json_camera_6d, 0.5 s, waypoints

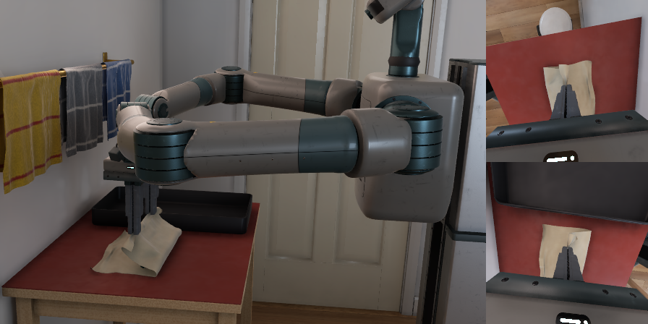R -238 122 1409, -4 97 23, 99 6 -9, 2. L -252 154 1267, -4 97 23, -99 -7 10, 2. Base. Camera 539, 3 -97 -23
{"right": {"position": [-0.238, 0.122, 1.409], "rotation": [0.106, -0.223, 0.969, 0.994, 0.062, -0.094], "gripper": 0.002}, "left": {"position": [-0.252, 0.154, 1.267], "rotation": [-0.109, 0.226, -0.968, -0.993, -0.067, 0.096], "gripper": 0.002}, "base": [0.000, 0.000, 0.000]}

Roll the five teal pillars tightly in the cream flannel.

{"right": {"position": [-0.189, 0.105, 1.400], "rotation": [0.105, -0.224, 0.969, 0.994, 0.059, -0.094], "gripper": 0.002}, "left": {"position": [-0.204, 0.137, 1.257], "rotation": [-0.108, 0.225, -0.968, -0.993, -0.063, 0.096], "gripper": 0.001}, "base": [0.000, 0.000, 0.000]}
